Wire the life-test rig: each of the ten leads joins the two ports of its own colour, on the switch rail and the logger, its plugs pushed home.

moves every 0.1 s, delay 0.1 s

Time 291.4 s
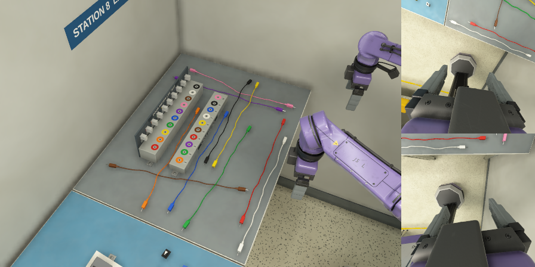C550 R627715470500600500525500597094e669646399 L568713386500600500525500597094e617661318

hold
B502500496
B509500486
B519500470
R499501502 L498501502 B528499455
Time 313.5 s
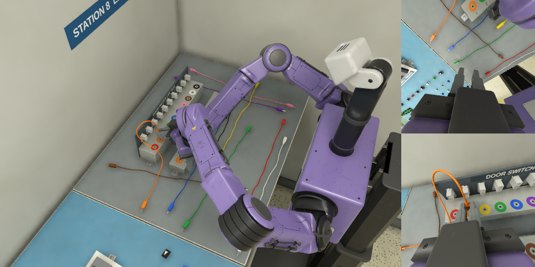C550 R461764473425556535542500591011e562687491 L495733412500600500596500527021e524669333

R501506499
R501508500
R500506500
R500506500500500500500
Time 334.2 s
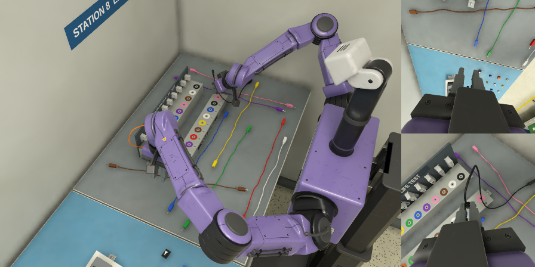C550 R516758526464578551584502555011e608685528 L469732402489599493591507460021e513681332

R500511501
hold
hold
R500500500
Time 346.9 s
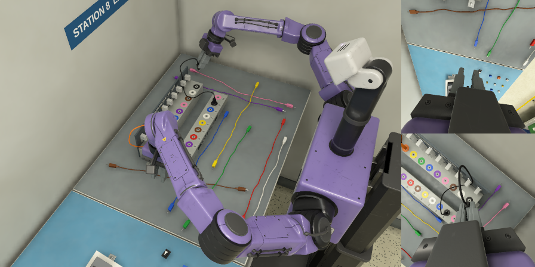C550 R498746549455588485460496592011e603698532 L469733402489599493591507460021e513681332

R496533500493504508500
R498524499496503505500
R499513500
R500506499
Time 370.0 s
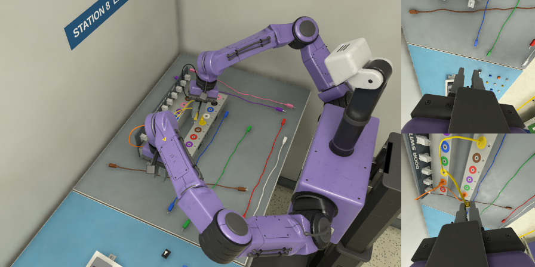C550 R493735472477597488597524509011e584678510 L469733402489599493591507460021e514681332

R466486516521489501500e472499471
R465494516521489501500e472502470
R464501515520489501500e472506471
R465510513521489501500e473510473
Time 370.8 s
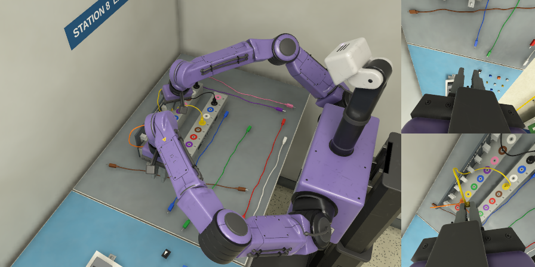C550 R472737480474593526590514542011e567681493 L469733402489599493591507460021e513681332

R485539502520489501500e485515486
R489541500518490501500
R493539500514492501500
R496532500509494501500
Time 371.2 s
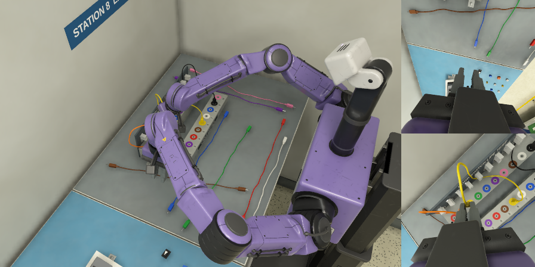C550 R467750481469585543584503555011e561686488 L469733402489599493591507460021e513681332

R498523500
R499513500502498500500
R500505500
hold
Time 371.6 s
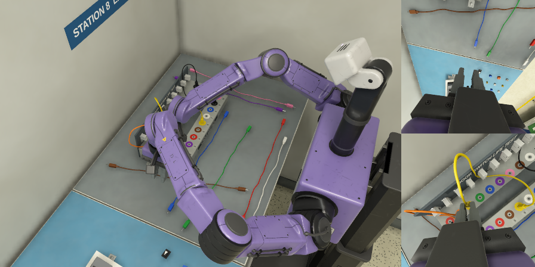C550 R466757481466582546581500558011e559689486 L469733402489599493591507460021e513681332

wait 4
R500505501500501500500
R500511501
R500518501
R500521501e495510500
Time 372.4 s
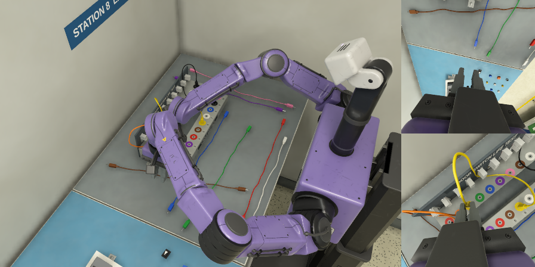C550 R466759481467582547581500558011e559690485 L469733402489599493591507460021e513681332

R500521500e495511501
R500519500e496510501
R500517500e496509500
R500517500e496508499
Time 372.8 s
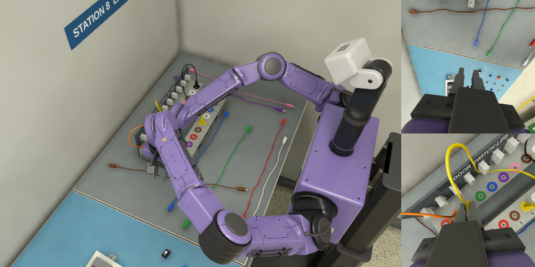C550 R466766481467582547582500558011e557693485 L469733402489599493591507460021e513681332

R500518500500500500500e496509500
R500519500
R500519500
R500515500
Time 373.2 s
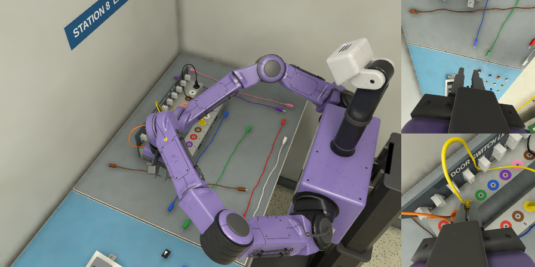C550 R466769481465580548582501558011e556695485 L469732402489599493591508460021e513681332

R500510500
R500505500
R500501500
R500498500
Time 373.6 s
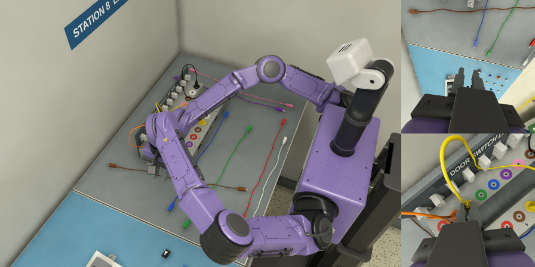C550 R466769481465580548582500558011e556695485 L469732402489599493591507460021e513681332

hold
hold
hold
R501497500500500500510
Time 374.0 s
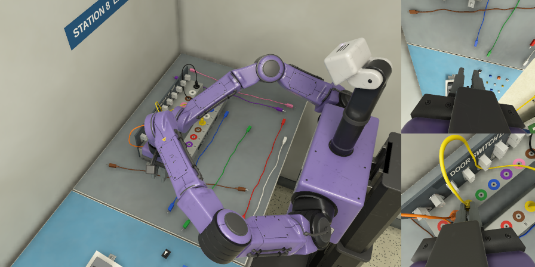C550 R466769481467582547582500558011e557694485 L469733402489599493591507460021e513681332

hold
hold
hold
R500501500
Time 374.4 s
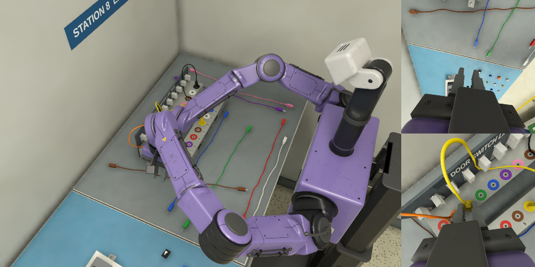C550 R466768481467582547582500558021e557694485 L469732402489599493591507460021e513681332

hold
hold
hold
R501494500
R502487499500501500500
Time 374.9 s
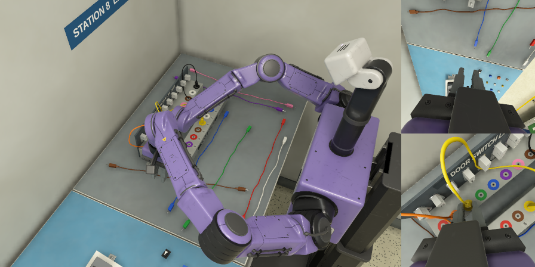C550 R466769481467582547582500558021e557694485 L469733402489599493591507460021e513681332

R504474500498503501500
R507464501496505502500e512481508
R509455505492508504500e517477514
R511451509489511506505e520476518
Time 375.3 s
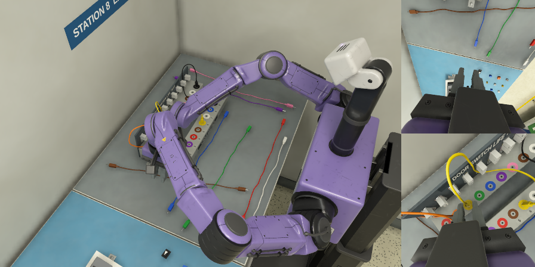C550 R467760481467582546584503555021e560688487 L469733402489599493591507460021e513681332

R512452515487513507500e523477521
R513456519485515508500
R514461525484516508500
R514464529484517509500
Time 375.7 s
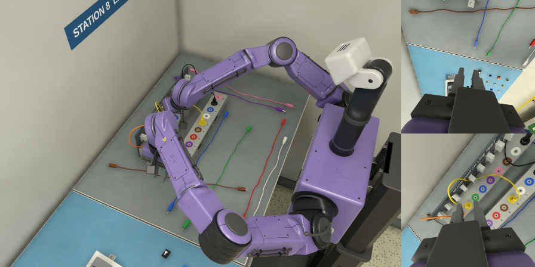C550 R471744486466586538590518540026e569680495 L469733402489599493591507460021e513681332

R514468534484516509500
R514471537484516508500e528494529
R515475540484516508500e528498530
R514479542484516508500e528501530
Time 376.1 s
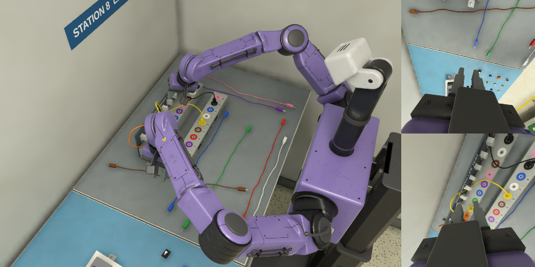C550 R476734496464589529593532520026e576677502 L469733402489599493591507460021e513681332

R514483544484517509500e528502528
R513486546484517509500e527505527
R513489547484516508500e525508526
R512492547484516508500e524510524
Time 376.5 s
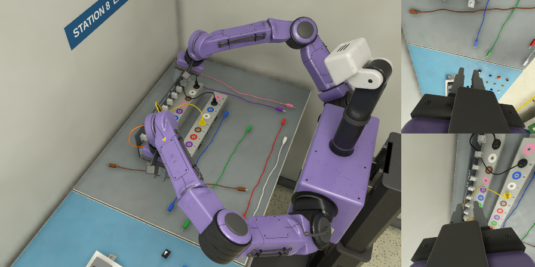C550 R480727511459589519590542494026e586678512 L469733402489599493591507460021e513681332

R512496548485516508500e523511523
R511499548485517508500e521513521
R510501548484516509500
R509504548484516509500
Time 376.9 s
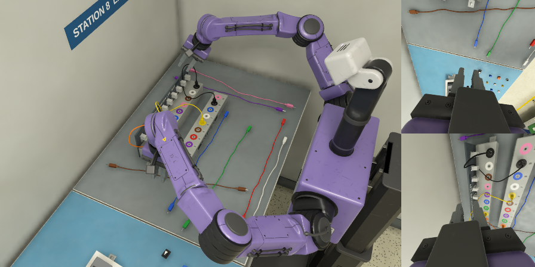C550 R484725527454588511582547469026e594681520 L469733402489599493591507460021e513681332

R508508548484516509500
R507511548485516508500
R505514547485516508500
R504517546485516509500e507522514
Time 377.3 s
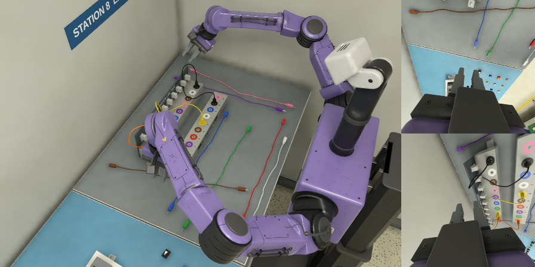C550 R487727544446584504569547445026e599687526 L469733402489599493591507460021e513681332

R503521544484517509500e506524513
R501524542484517509500e503526512
R499528540484517509500e499524509
R497531538485516509500
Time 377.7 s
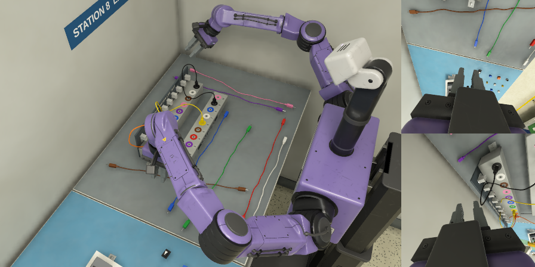C550 R488734559438579500552540424026e601695530 L469733402489599493591507460021e513681331

R494534534485516509500
R492537530485516509500
R490540526484516509500
R489542522484517509500
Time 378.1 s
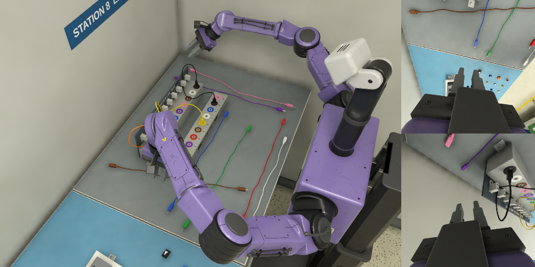C550 R486747572429571498530527408026e598705533 L469733402489599493591507460021e514682332

R487543517484517509500
R485544512485516509500
R484543507486515508500
R484539504488513507500
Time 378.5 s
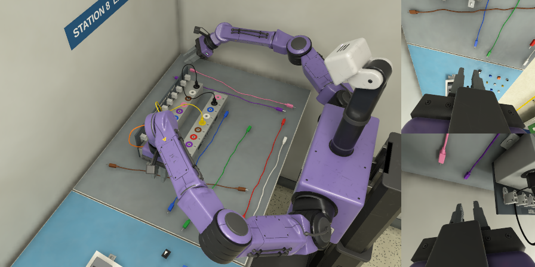C550 R482760578423564500511513401026e594713533 L469733402489599493591507460021e514682332

R487530501491510505500
R491521499494507504500
R495511499
hold
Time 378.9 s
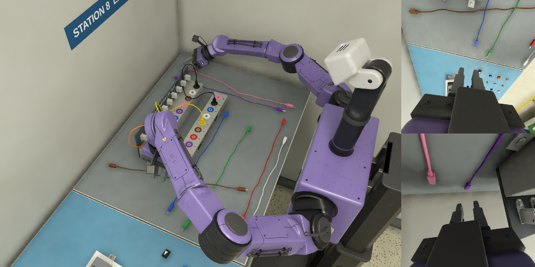C550 R478772579419559502497501400026e590720531 L469733402489599493591507460021e514682332

hold
hold
R498504500
R495509500500499500500
R492517500
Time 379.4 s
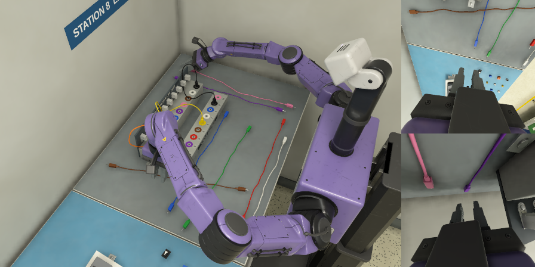C550 R477774579418558503496500400026e588722530 L469733402489599493591507460021e514682332

R489521500500498500500
R490522500
R491519499
R494514498
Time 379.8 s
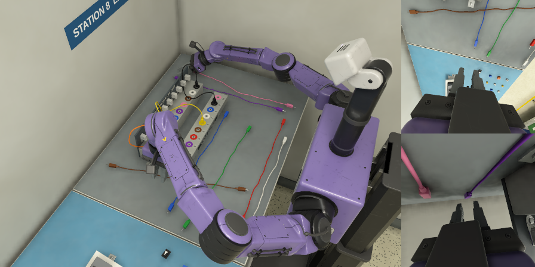C550 R474780579418558501498500400026e582728526 L469733402489599493591507460021e514682332

R497509498
R499504499
R500502500
hold
